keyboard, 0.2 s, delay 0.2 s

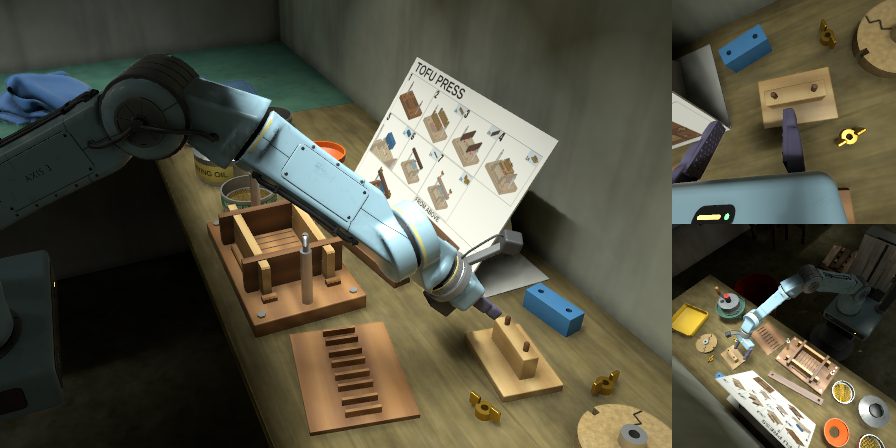R 212 566 671, 70 70 17, 24 0 -97, 72. Camera 669, 0 54 84, 100 0 0

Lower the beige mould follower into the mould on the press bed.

> d3 r6 s3
